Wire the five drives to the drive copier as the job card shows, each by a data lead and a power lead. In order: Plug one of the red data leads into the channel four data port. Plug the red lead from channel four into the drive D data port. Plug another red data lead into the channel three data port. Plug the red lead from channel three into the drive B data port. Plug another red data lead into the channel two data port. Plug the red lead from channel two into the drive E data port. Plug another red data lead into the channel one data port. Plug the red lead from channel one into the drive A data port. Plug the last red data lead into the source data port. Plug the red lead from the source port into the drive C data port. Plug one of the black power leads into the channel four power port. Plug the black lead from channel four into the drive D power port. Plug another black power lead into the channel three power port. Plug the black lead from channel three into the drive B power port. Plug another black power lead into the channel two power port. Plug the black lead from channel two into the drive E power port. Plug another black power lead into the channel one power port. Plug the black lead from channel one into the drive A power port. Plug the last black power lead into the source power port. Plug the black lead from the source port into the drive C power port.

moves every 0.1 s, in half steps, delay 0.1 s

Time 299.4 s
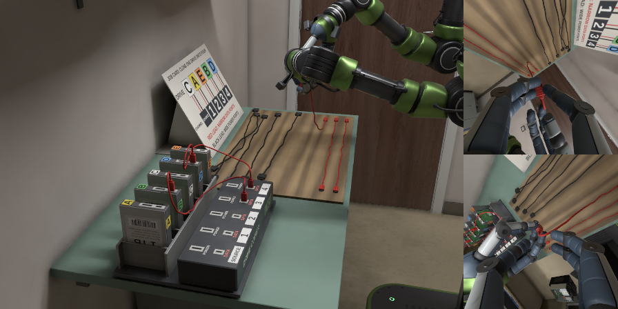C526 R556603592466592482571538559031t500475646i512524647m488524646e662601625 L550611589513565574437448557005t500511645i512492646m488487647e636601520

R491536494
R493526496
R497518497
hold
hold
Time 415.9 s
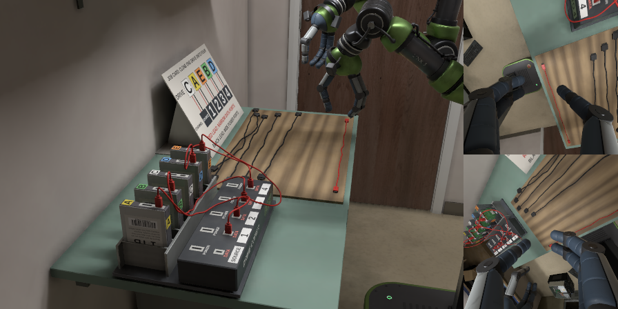C526 R557595593467592480570538561031t500475646i512524647m488524647e657600627 L569613544502600495423505564051t500535645i512467647m488467647e655599517

hold
hold
L515516534507502513500t500494500i500505500m500505500
L525538563514504525500t500491500
L532564587522508527500t500496500i500505500m500505500
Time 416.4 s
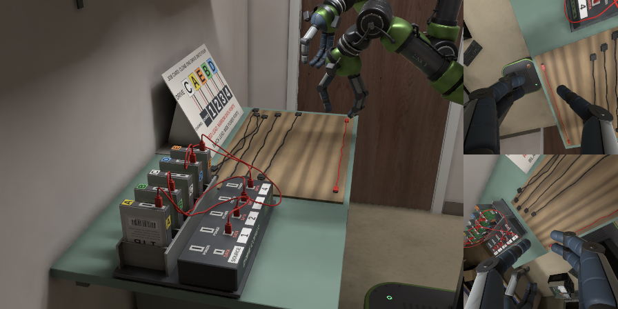C526 R557596593467592480570538561031t500475646i512524647m488524647e657600627 L570615546499600496423501564046t500532645i512469647m488469647e660598515

L535584593520512520500t500496500i500505500m500505500
L531604586517514505500t500500501i500501500m500501500
L525618577511514494500t500489497i500508498m500508498
L516630561505512486500t500498500i500503500m500503500
L510636541500510480500t500488497i500510498m500510498
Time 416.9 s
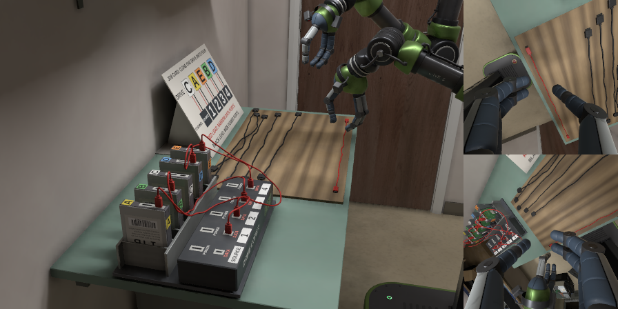C526 R557595593467592480570538561031t500475646i512524647m488524647e657600627 L575631562491599507428489569034t500525645i512474646m488475646e667595506

L501632504493502482500t500503502i500499501m500499501
L494622466486494486500t500504501
L483592431480488495500
L479560415479486499500
L484530434484488502500
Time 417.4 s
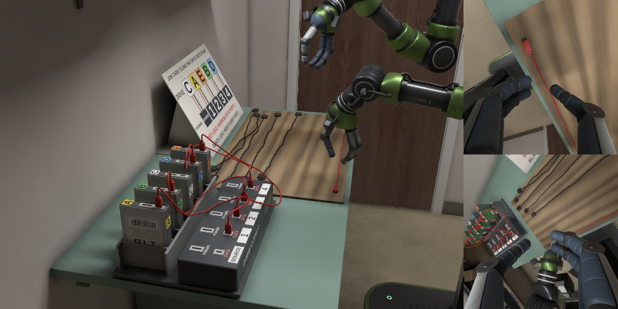C526 R557595593467592480570538561031t500475646i512524647m488524647e657600627 L575656562502600501428501569030t500524645i512477647m488477647e663597508

hold
L498504484
hold
L501500499499500501500
hold
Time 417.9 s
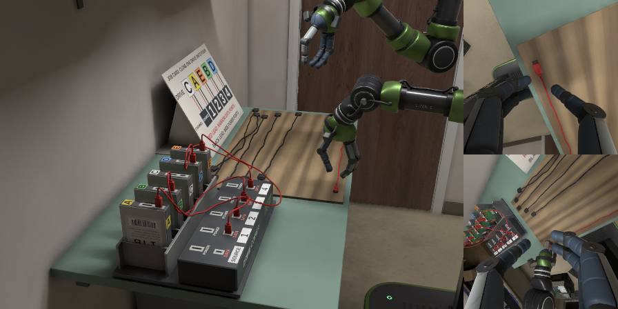C526 R557596593467592480570538561031t500475646i512524647m488524647e657600627 L572660553502600494424505565032t500525645i512476647m488477647e664597510

hold
Lt500492500i500516500m500507500
hold
Lt500494500
hold
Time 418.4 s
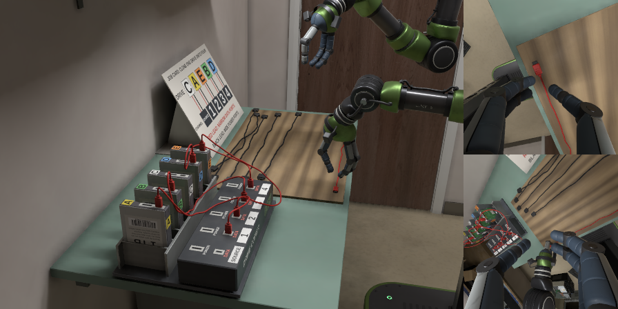C526 R557595593467592480570538561031t500475646i512524647m488524647e657600627 L572660553501600494424505565019t500519645i512486647m488481647e664597510

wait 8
L500498500
hold
hold
hold
L494518483500498500500
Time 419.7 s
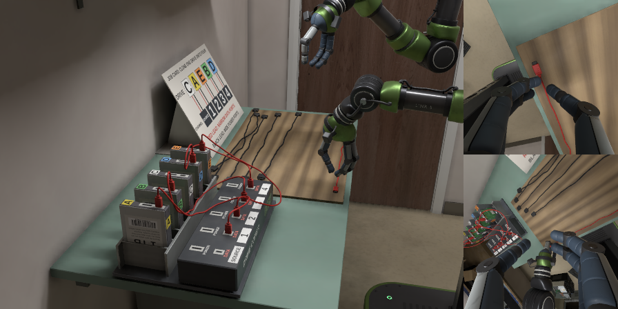C526 R557595593467592480570538561031t500475646i512524647m488524647e657600627 L572660553501600494424505565013t500517645i512492647m488483647e664597510

L488534466499496501500
L487544462
L491540469
L496530482
L500520492
